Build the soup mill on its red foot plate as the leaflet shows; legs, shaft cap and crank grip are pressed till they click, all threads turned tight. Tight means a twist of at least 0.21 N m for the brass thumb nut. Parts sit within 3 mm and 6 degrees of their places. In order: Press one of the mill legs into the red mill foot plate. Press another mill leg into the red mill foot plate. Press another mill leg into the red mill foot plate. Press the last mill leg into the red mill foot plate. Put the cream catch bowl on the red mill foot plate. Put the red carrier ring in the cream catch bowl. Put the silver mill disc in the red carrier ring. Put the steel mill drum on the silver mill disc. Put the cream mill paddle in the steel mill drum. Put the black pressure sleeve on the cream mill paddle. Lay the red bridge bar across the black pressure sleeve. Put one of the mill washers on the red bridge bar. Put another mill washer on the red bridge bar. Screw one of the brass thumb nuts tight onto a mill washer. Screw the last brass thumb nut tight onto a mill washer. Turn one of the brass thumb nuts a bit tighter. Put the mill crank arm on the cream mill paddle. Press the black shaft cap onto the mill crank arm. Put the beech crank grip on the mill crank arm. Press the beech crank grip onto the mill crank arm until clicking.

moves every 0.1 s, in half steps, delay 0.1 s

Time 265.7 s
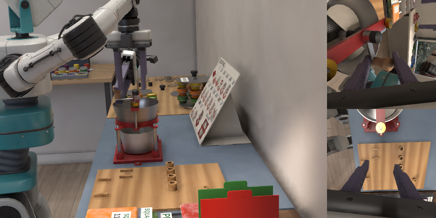C515 R472575591500600500599500486061e451528522 L456589635478548415502413450053e413543738

hold
hold
L505500503501500498500
hold
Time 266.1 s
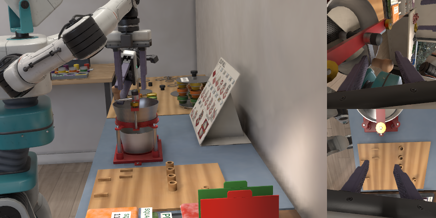C515 R472575591500600500599500486061e451528522 L457589635478548415502413451068e413543738

hold
L504492515
L509482531
L510472543
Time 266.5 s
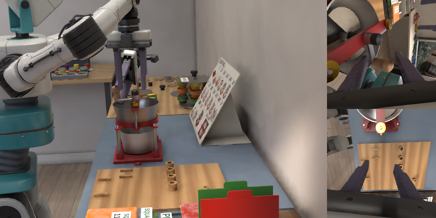C515 R472575591500600500599500486061e451528522 L457589636478549415501413450068e413543738

L511468550
L514458558
L515446563e479480510
L516440571e481474506
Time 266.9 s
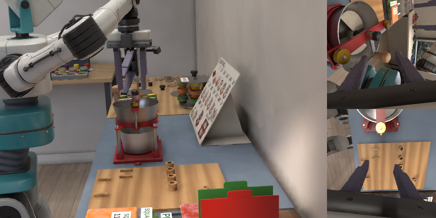C515 R472575591500600500599500486061e451528522 L460581647479548415501413450068e409541741

L516438571e485478504
L514442565
L512450557
L509462545
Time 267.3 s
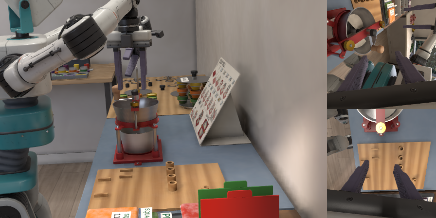C515 R472575591500600500599500486061e451528522 L463566664479548415501413450068e405536742

L505476530
L505488513
hold
hold
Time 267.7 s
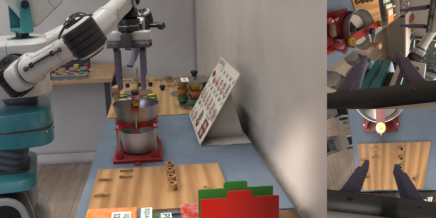C515 R472575591500600500599500486061e451528522 L464562670478548415501413450068e406535742

hold
hold
hold
hold
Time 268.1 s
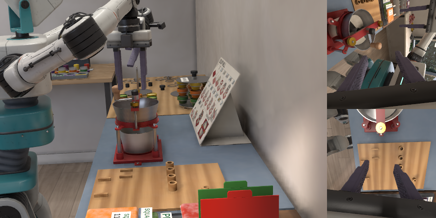C515 R472575591500600500599500486061e451528522 L464562670478549415501413450068e406535742

hold
hold
hold
hold
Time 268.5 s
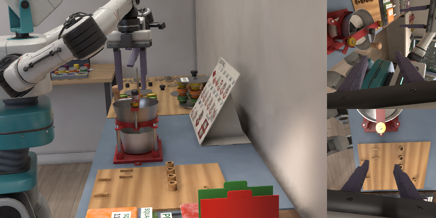C515 R472575591500600500599500486061e451528522 L464562670478549415501413450068e406535742

done
